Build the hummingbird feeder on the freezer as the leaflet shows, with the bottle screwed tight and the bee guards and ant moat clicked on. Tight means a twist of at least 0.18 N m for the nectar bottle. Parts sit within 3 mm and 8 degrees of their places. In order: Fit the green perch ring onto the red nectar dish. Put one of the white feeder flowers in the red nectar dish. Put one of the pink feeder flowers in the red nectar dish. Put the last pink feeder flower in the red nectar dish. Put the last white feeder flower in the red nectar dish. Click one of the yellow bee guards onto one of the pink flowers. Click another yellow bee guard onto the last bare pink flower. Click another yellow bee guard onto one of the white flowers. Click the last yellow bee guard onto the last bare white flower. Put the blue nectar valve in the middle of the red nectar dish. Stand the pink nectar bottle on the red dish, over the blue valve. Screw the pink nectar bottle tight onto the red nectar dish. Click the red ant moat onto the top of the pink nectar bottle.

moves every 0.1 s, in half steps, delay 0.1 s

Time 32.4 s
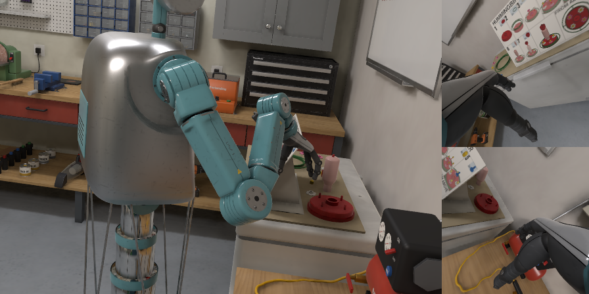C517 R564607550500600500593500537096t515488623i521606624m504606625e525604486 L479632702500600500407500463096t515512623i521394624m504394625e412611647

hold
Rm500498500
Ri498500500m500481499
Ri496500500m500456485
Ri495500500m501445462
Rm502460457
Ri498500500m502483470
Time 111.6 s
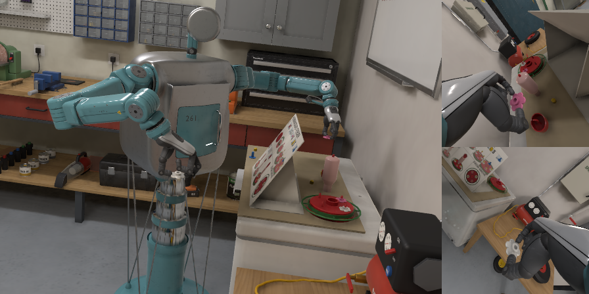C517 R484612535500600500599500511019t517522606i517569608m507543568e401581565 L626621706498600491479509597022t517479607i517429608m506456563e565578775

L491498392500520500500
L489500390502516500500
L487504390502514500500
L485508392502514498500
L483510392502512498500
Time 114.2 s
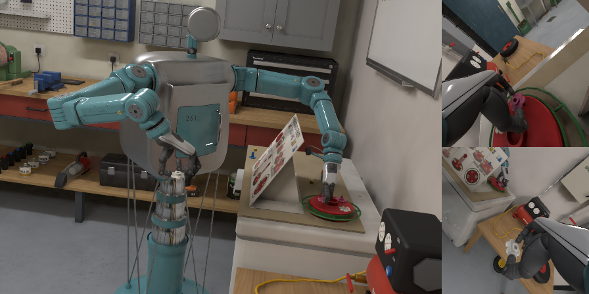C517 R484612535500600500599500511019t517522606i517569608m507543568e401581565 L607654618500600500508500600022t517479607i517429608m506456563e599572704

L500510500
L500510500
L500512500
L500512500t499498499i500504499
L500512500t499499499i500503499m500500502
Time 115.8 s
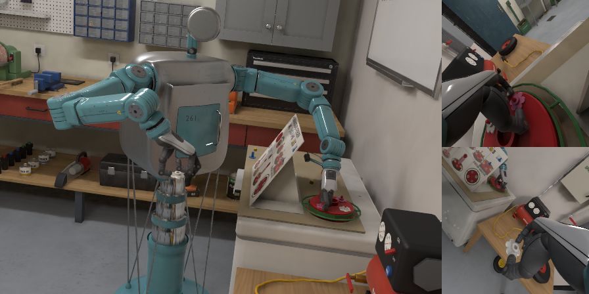C517 R484612535500600500599500511019t517522606i517569608m507543568e401581565 L607660618500600500508500600023t517480606i517428607m506456567e598576703

L500502500t498505501i499494500
Lt499506502i499493501m500501503
Lt499506502m500501505
L502504502i500498500m500501505
Lt500505501m500500504
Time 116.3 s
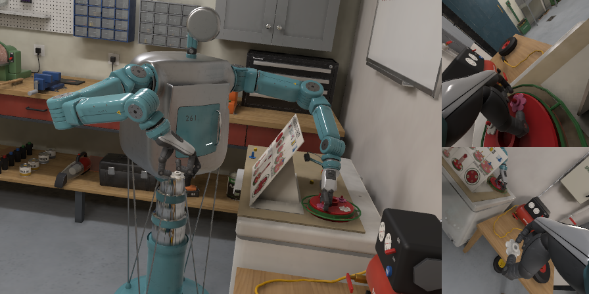C517 R484612535500600500599500511019t517522606i517569608m507543568e401581565 L607659618500600500508500600030t515484608i516421608m506457571e598576703

L502492504i500501500
L504476506
L516462518t500501499
L532458536t500497499e504478540
L550462554
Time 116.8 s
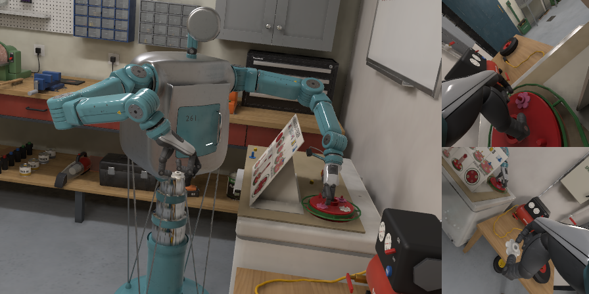C517 R484612535500600500599500511019t517522606i517569608m507543568e401581565 L610654621500600500508500600033t516488608i516422608m506457574e599574705

L562470566
R502488500500496500500 L567478574
R504472502500492500500 L565480576
R506454504500486500500 L565482578e496498544
R508442504500482500500 L563486580
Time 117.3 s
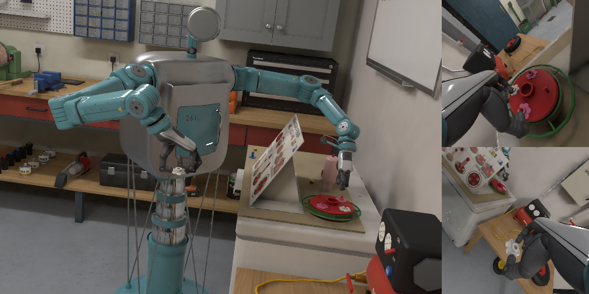C517 R485608535500600500599500515019t517522606i517569608m507543568e402581564 L626647639500600500508500600030t515485607i516422608m506457574e599573720

R506444502500482500500 L559486582502500500500
R506456502500486500500 L555486584
R504474502500492500500 L549484582
L541488576
L530490560
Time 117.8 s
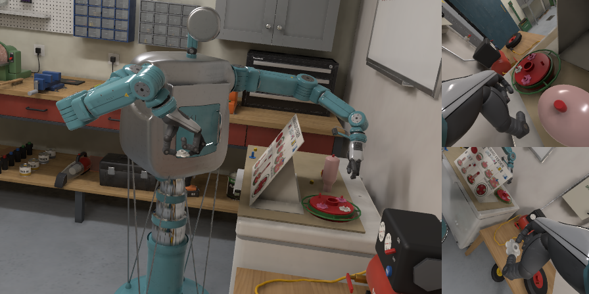C517 R486597536500600500596500527019t517522606i517569608m507543568e409579561 L641643661500600500508500600030t515485607i516422608m506457574e597574731

L522492544
L514496524
L506500508
L500500500
hold
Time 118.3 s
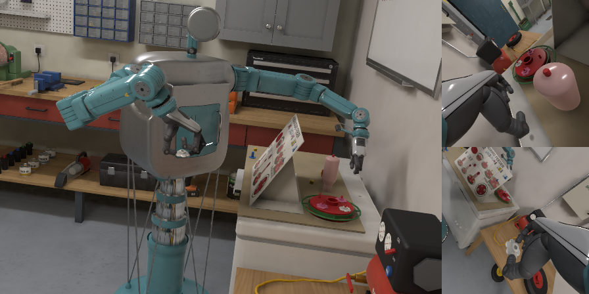C517 R486597536500600500596500527019t517522606i517569608m507543568e410579561 L645641669500600500508500600030t515485607i516422608m506457574e596574734

hold
B500500503
B500500510
R500500500 B500499519
B500499528
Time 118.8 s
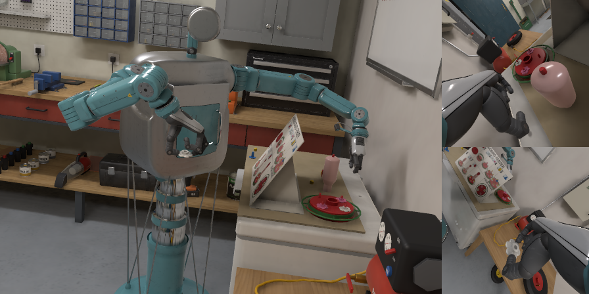C517 R489597536500600500596500529019t517522606i517569608m507543568e411579560 L645641673500600501506499600030t515485607i516422608m506457574e595574736

B500499536
B500499544
B500498551
B500498557
B500498562
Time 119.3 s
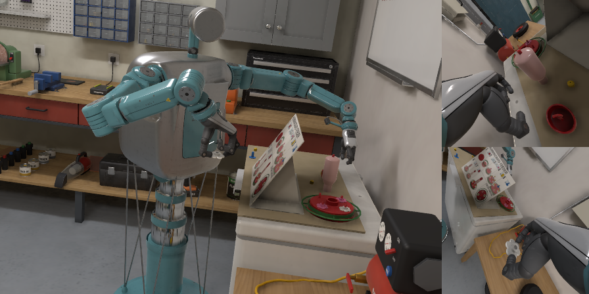C517 R512597541500600500590500544019t517522606i517569608m507543568e430579552 L643641701500600500490500599030t515485607i516422608m506457574e585574753

B500497567
B500497572
B501498575
B501498577
B500497579
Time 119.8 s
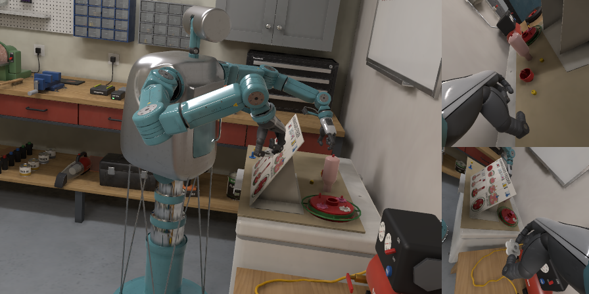C517 R548597556500600500574500567019t517522606i517569608m507543568e465579545 L631641746500600500463500593030t515485607i516422608m506457574e561574780

B500497580
B500497580
B500497578
B500498575
B500498572
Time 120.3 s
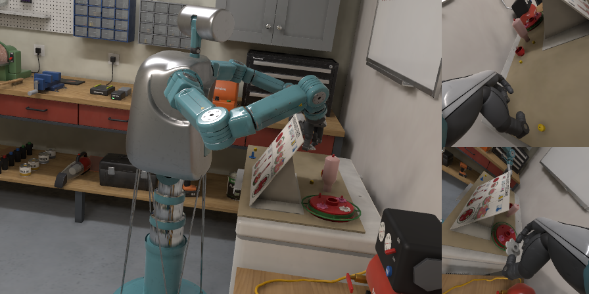C517 R582597585500600500550500586019t517522606i517569608m507543568e506579548 L603641791500600500436500577030t515485607i516422608m506457574e526574802

B500497569
B500497564
B501498558
B501499552
B500499545
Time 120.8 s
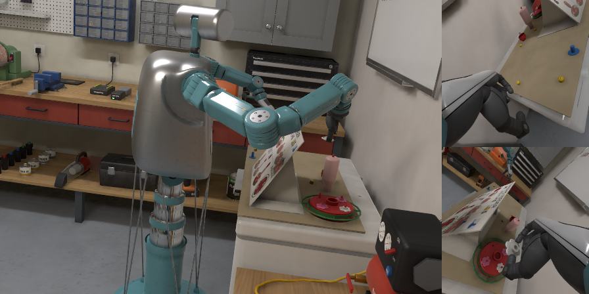C517 R602597614500600500527500596019t517522606i517569608m507543568e538579561 L570641820500600500419500559030t515485607i516422608m506457574e492574811

B500499537
B500499529
B500499521
B500499513
hold
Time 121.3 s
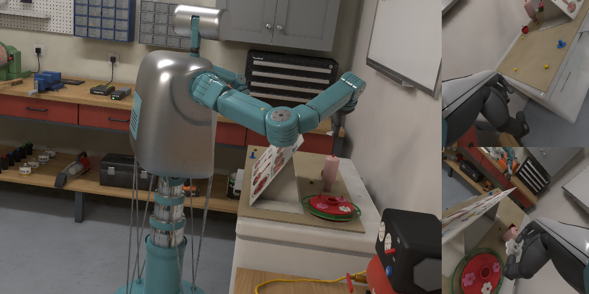C517 R608597630500600500516500599019t517522606i517569608m507543568e553579571 L553641830500600500413500549030t515485607i516422608m506457574e474574813

hold
L500500500
hold
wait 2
E498500
E485500
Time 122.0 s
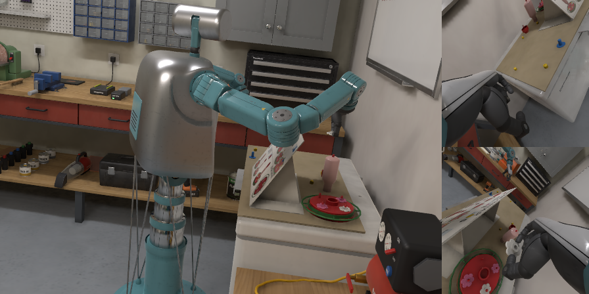C517 R609597631500600500515500599019t517522606i517569608m507543568e554579571 L552641830500600500413500549030t515485607i516422608m506457574e473574813

E460499
E429498
E400496
E375496
E356495
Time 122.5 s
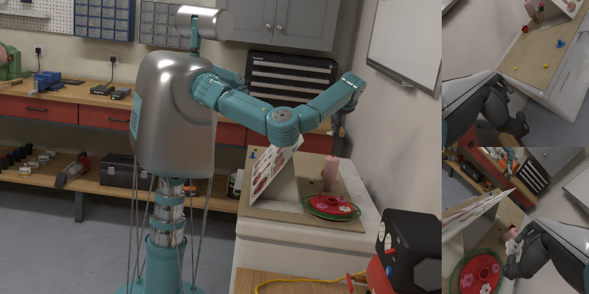C517 R609597631500600500515500599019t517522606i517569608m507543568e554579571 L552641830500600500413500549030t515485607i516422608m506457574e473574813

E346495
E345494
E352495
E368495
E392496
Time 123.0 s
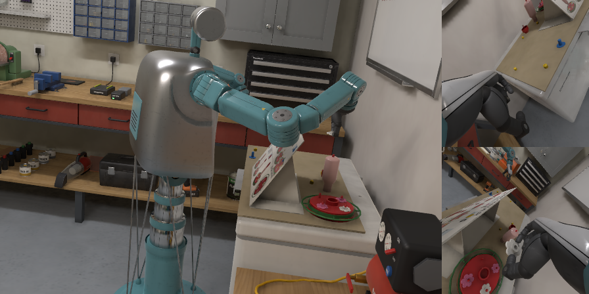C517 R609597631500600500515500599019t517522606i517569608m507543568e554579571 L552641830500600500413500549030t515485607i516422608m506457574e473574813

E422497
E454499
hold
hold
hold
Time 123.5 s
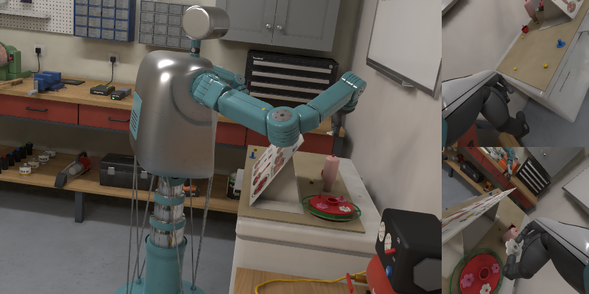C517 R609597631500600500515500599019t517522606i517569608m507543568e554579571 L552641830500600500413500549030t515485607i516422608m506457574e473574813

hold
hold
hold
R500514506500496500500
R501532513499492498500
R501552519499486496500
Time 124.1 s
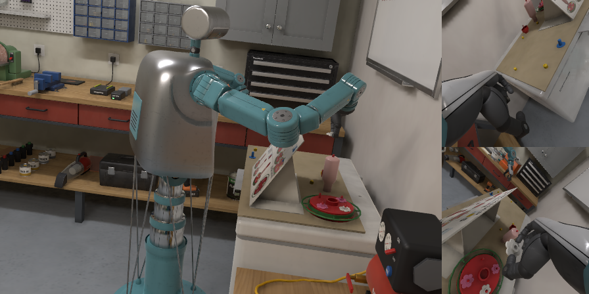C517 R609599632501600500513500599019t517522606i517569608m507543568e554579572 L552641830500600500413500549030t515485607i516422608m506457574e473574813

R500568522500482496500
R500582523500478496500
R502590521500476496500
R500594517500474494500
R500596511500476494500
